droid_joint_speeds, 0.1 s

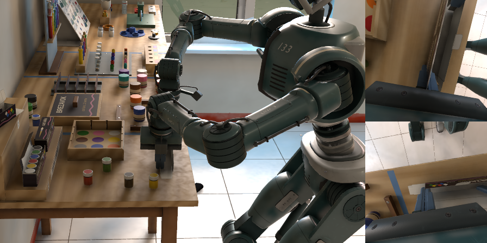R joints 88 38 -102 112 84 -78 -109, 402 -124 37, 0 1 -100, -6 100 1, 0. L joints 73 29 -87 100 80 -72 -23, 433 26 16, -1 -28 -96, -100 4 0, 0. Torso joints 344. Base. Camera 536 1478 780, -10 -91 -40, -99 9 4

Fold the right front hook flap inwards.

[-0.03, 0.01, 0.01, -0.09, 0.08, -0.01, -0.05, 1.00, 0.00, 0.00, 0.00, 0.00, 0.00, 0.00, 0.00, 1.00, 0.000, 0.000, 0.000, 0.00]
